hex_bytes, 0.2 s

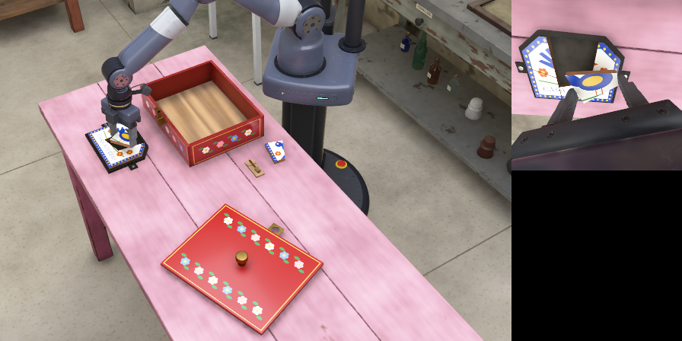R -400 1292 1395, -7 100 -6, 80 3 -60, 68. Base. Camera 1363, -1 72 70, 100 1 0

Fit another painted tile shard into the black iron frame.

87470885E8177E2A81784800800800
